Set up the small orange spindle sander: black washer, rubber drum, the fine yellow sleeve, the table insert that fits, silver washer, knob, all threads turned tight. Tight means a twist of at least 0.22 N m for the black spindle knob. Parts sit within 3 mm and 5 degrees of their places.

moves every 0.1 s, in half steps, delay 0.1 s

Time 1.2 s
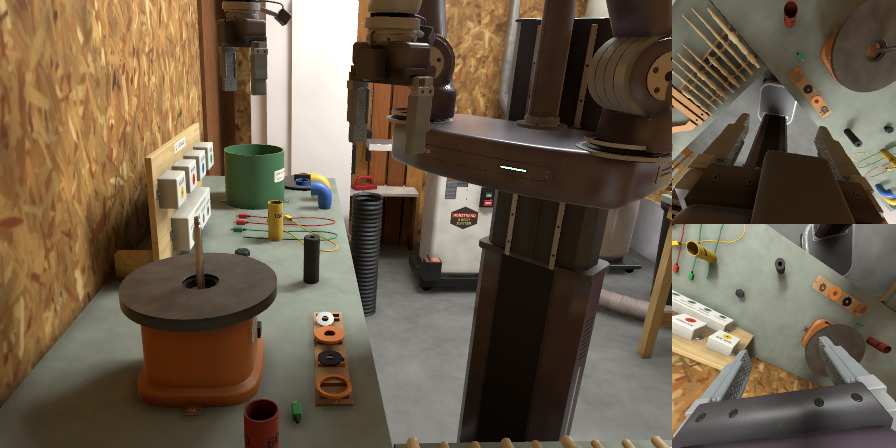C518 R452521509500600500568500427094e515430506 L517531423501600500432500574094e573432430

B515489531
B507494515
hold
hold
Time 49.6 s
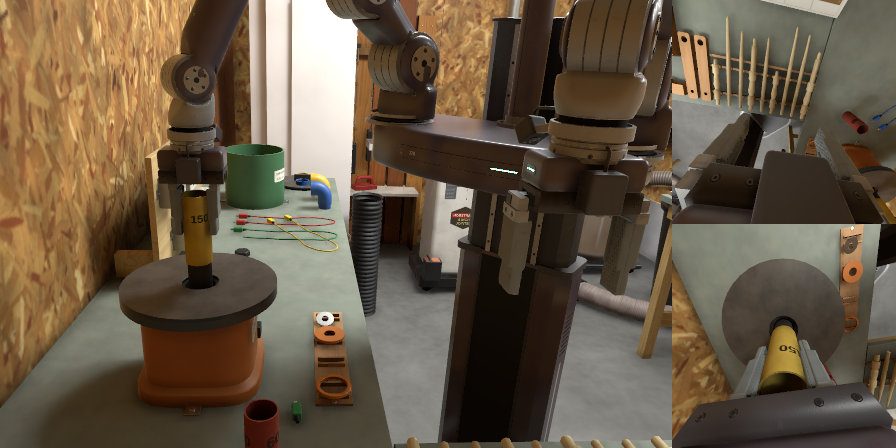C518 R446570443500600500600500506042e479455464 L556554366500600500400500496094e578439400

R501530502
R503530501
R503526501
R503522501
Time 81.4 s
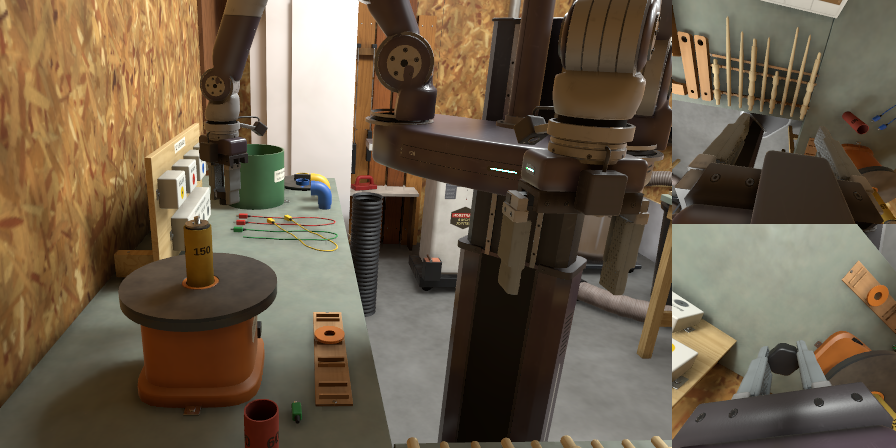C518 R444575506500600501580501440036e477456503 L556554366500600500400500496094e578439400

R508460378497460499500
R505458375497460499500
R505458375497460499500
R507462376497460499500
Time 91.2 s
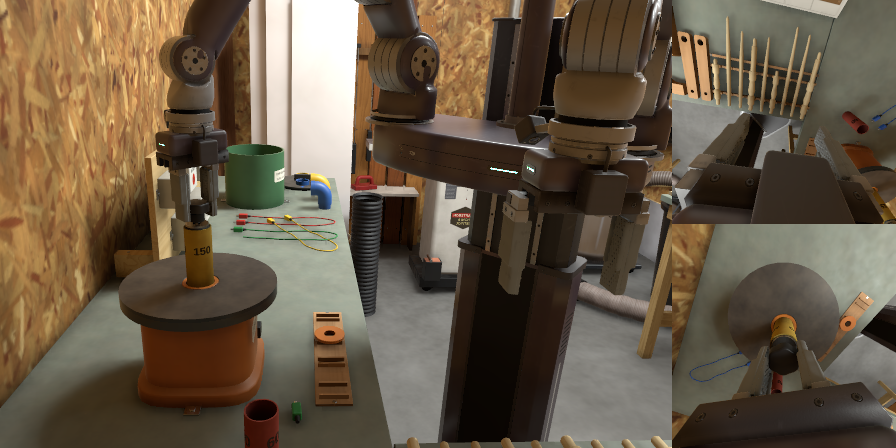C518 R446563443500600500584500554036e485454468 L556554366500600500400500496094e578439400

R503500501500614500500
R503500501500612500500
R503500501500610500500
R503500501500612500500
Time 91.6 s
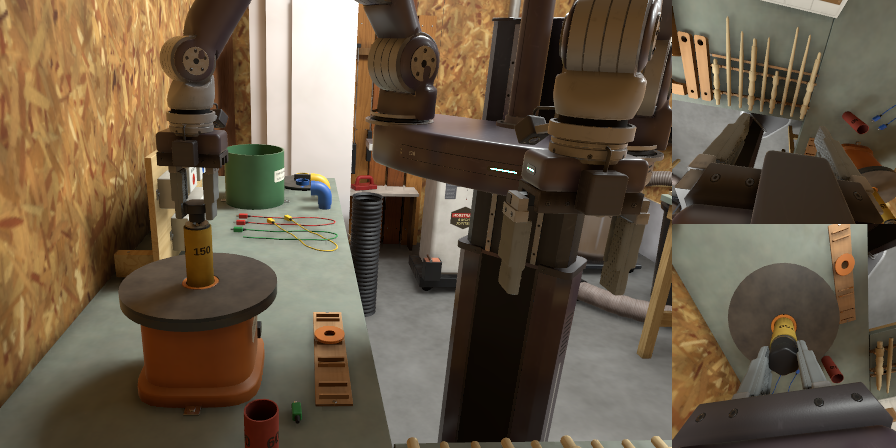C518 R446563443500600500599500484036e485454468 L556554366500600500400500496094e578439400

R503500501500612500500
R503500501500612500500
R503500501500612500500
R503500501502612499500
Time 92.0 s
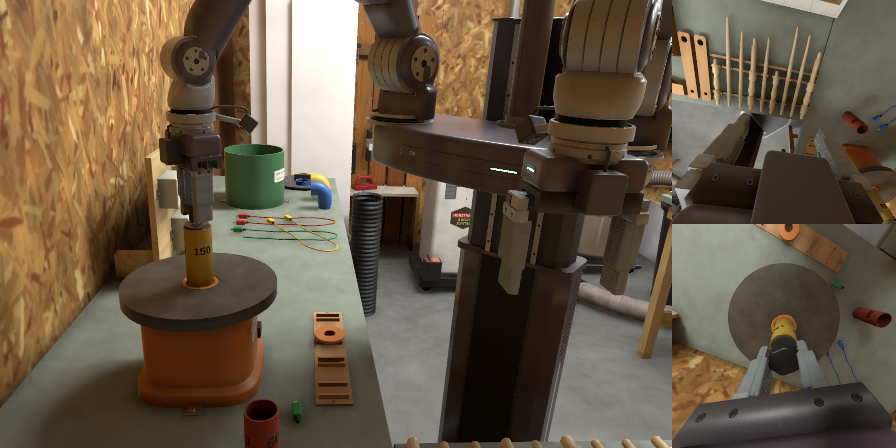C518 R446563443499600500554500416036e485454468 L556554366500600500400500496094e578439400

R503500501502612499500
R503500501500612500500
R503500501501612502500
R503500501500612500500
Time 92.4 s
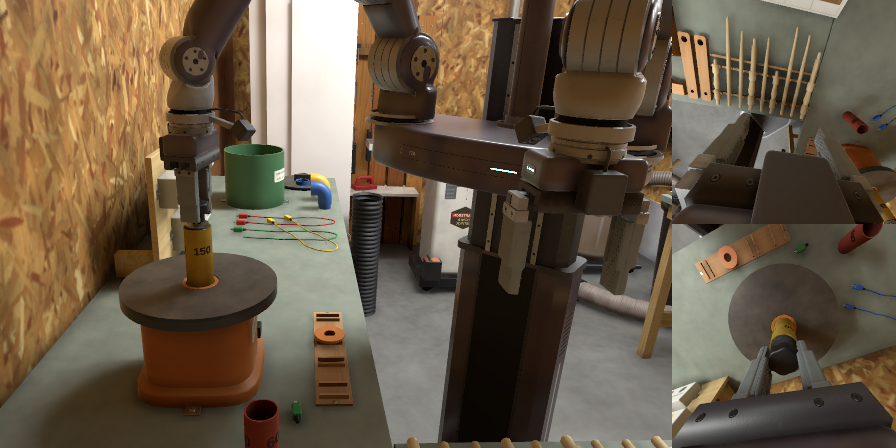C518 R446563443500600500473500404036e485454468 L556554366500600500400500496094e578439400

R503500501500610500500
R504500499502612499500
R504500499502612499500
R504500499502612499500
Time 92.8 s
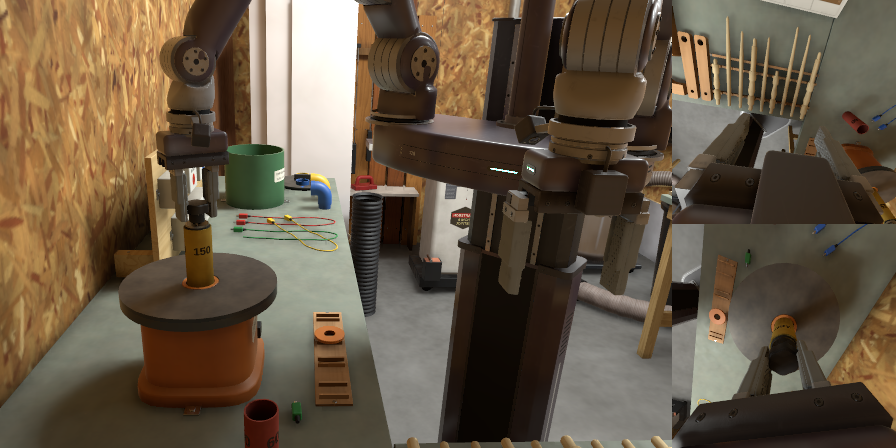C518 R446563443500600500411500455036e485454468 L556554367500600500400500496094e578439400

R504500499500612500500
R503500501500612500500
R502500499500612500500
R502500499500602500500
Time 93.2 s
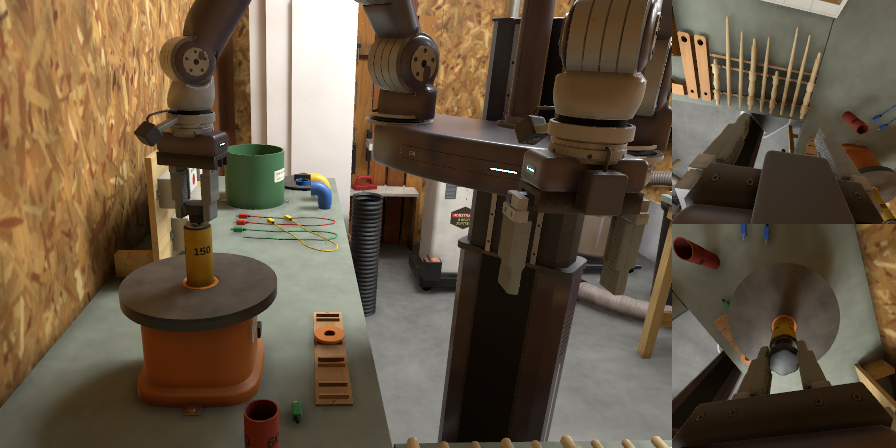C518 R446563443500600500410500544036e485454468 L556554366500600500400500496094e578439400

R502500499500566500500
R502498499500524500500
hold
hold
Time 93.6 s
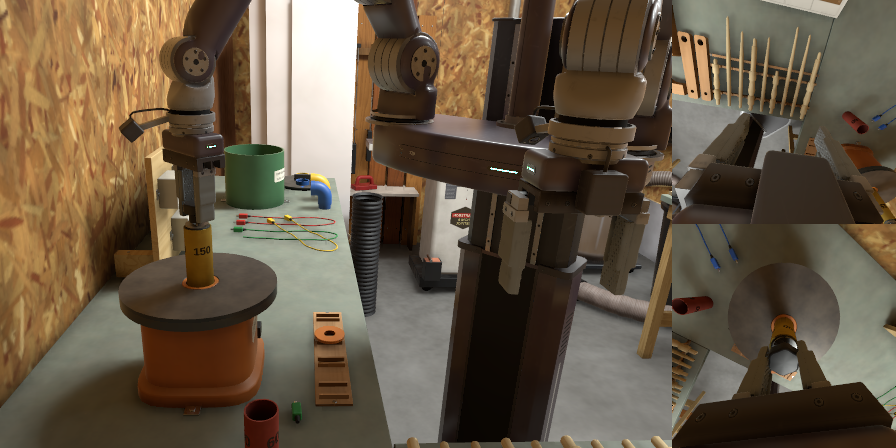C518 R446563443500600500427500569036e485454468 L556554366500600500400500496094e578439400

R502498499500454500514
R502498499500408500500
R503498501499390498500
R501498502499388498500
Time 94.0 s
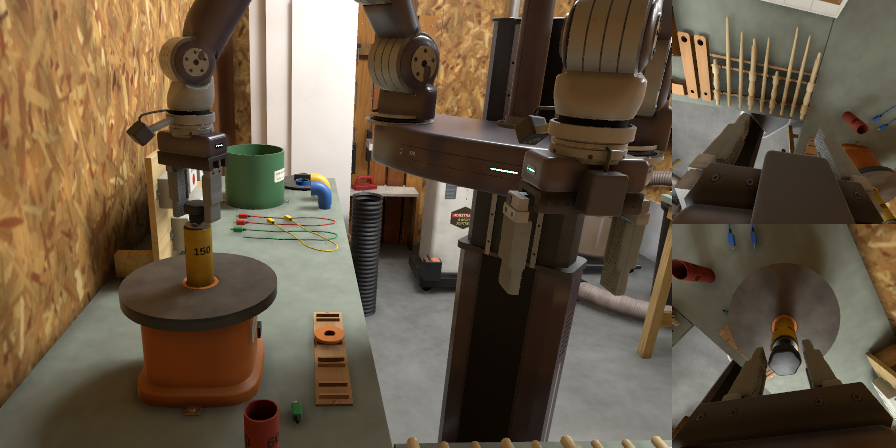C518 R446563443500600500405500532050e485454468 L556554366500600500400500496094e578439400

R501498502500388500500
R501498502500388500500
R501498502500388500500
R501498502499388498500
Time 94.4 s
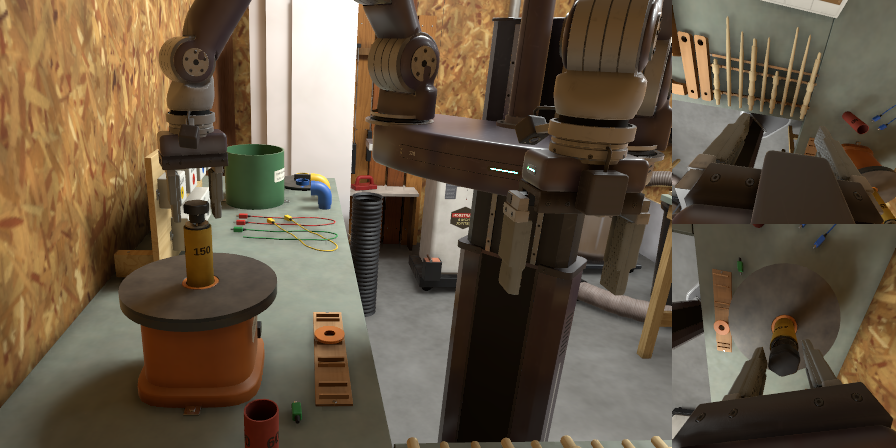C518 R446563443500600501413500451050e485454468 L556554366500600500400500496094e578439400

R503498501499390498500
R501498502498390501500
R501498502498388501500
R502498503500388500500
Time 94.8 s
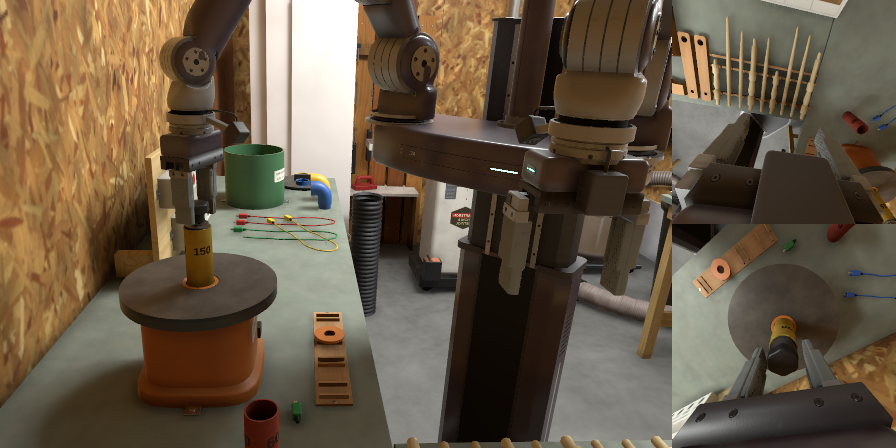C518 R446563443499600500478500402050e485454468 L556554366500600500400500496094e578439400

R504500502500390500500
R503500501500388500500
R501498502500388500500
R501498502500388500500
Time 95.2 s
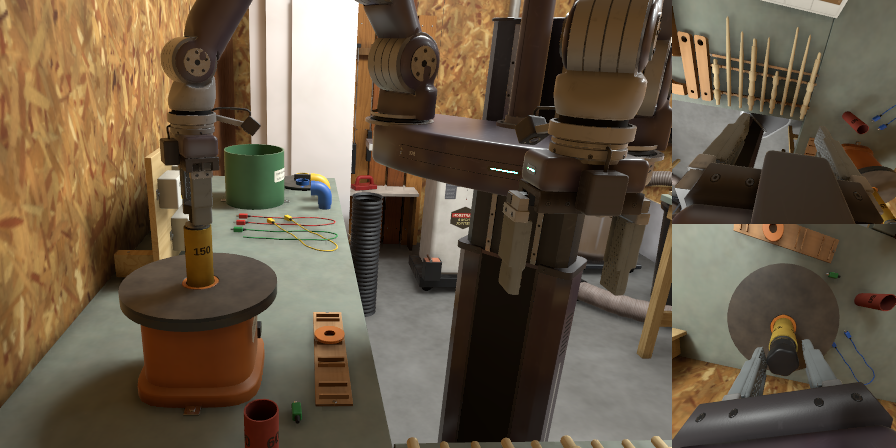C518 R446563443499600500558500418050e485454468 L556554366500600500400500496094e578439400

R501498502500390500500
R501498502500388500500
R501498502500390500500
R503498501500390500500
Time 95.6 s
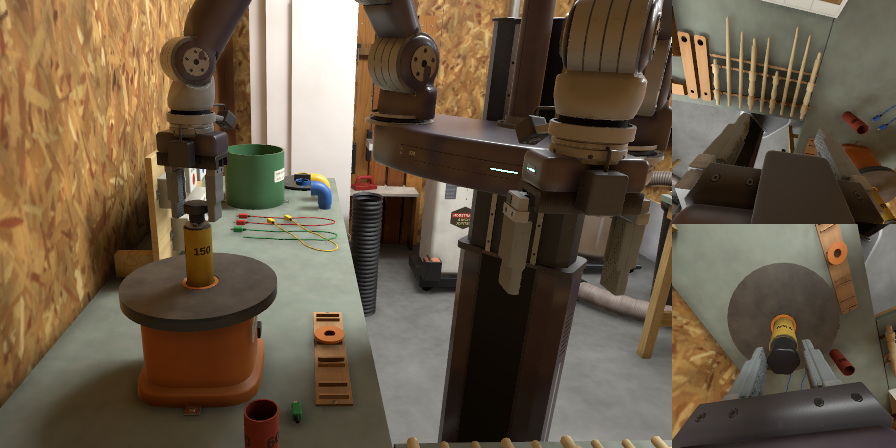C518 R446563443500600500600500498050e485454468 L556554366500600500400500496094e578439400

R503498501500390500500
R501498502500390500500
R501498502500390500500
R501498502500388500500
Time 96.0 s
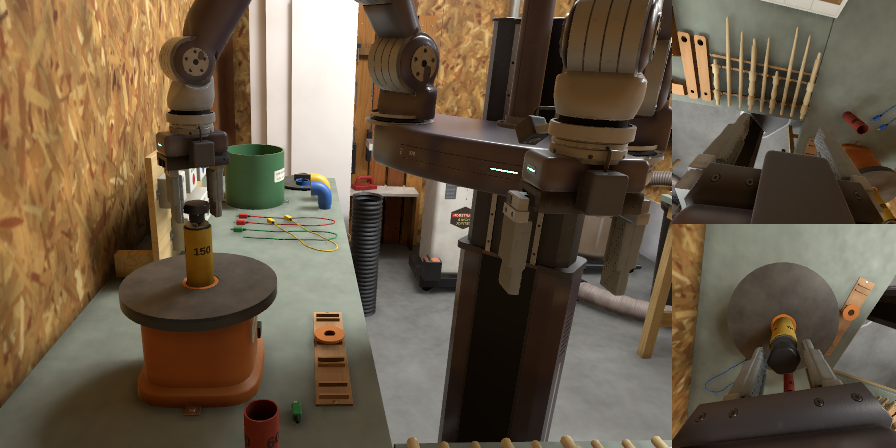C518 R446563443500600500576500565050e485454468 L556554366500600500400500496094e578439400

R501498502500390500500
R501498502497388499500
R501498502497388499500
R501498502500396500500
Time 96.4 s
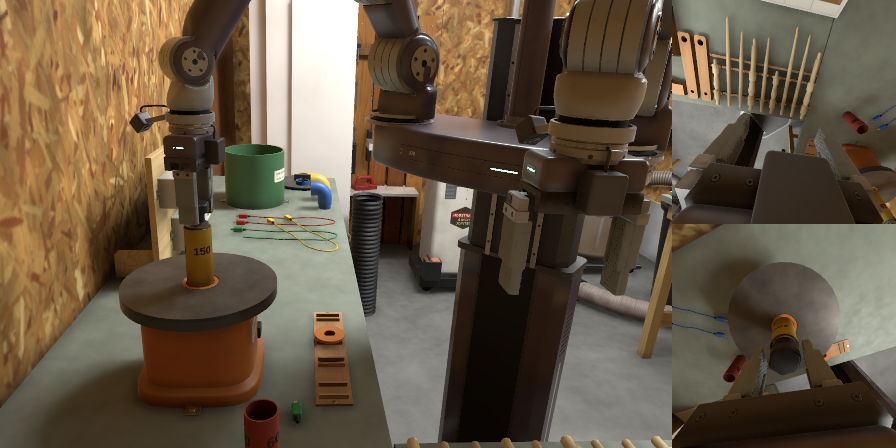C518 R446563443501600500504500600050e485454468 L556554366500600500400500496094e578439400

R503498501500434500500
hold
hold
hold
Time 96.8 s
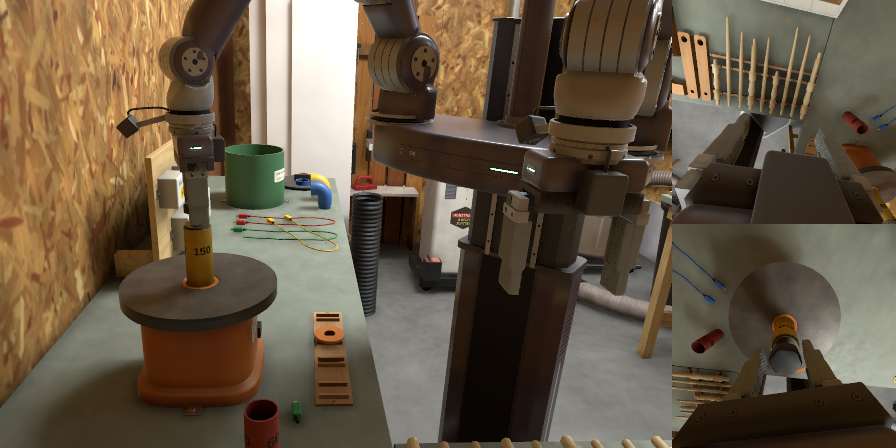C518 R446563443501600500465500594050e485454468 L556554366500600500400500496094e578439400

R501500502500546500481
R501500502500592500500
R501498502501610502500
R502498499501612502500
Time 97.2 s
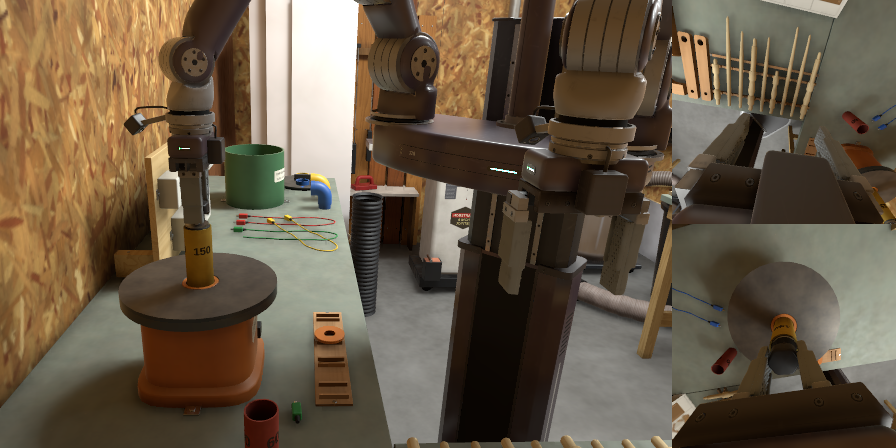C518 R446563443501600500508500600036e485454468 L556554367500600500400500496094e578439400

R502498499500612500500
R503498501500610500494
R503498501500612500500
R503498501500612500500
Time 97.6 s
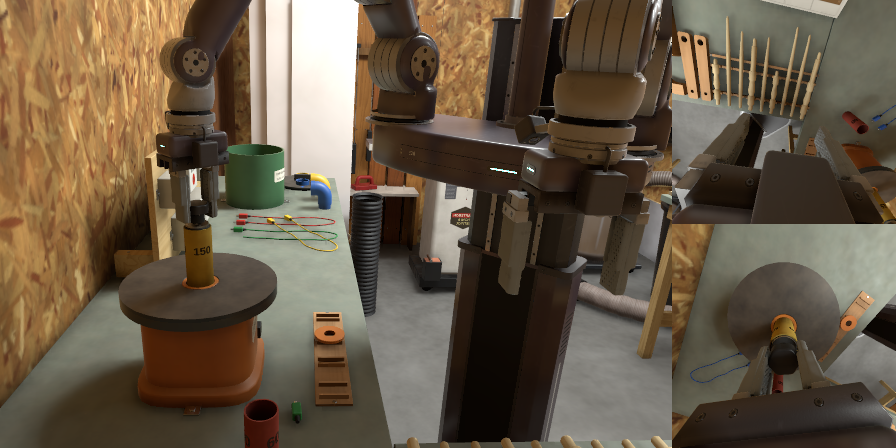C518 R446563443500600499579500561036e485454468 L556554366500600500400500496094e578439400

R503498501502610499500
R503498501502610499500
R503498501500612500500
R503498501500612500500
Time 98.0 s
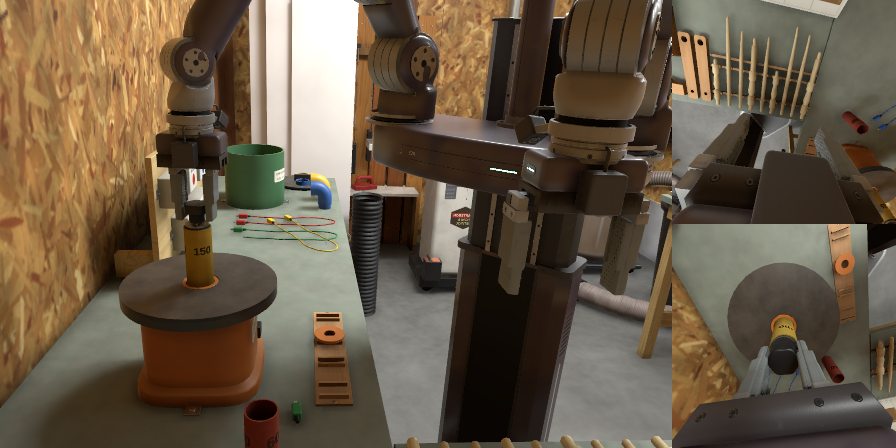C518 R446563443500600500599500483036e485454468 L556554366500600500400500496094e578439400

R503498501500612500500
R503498501500610500500
R503498501500614500500
R503498501500612500500
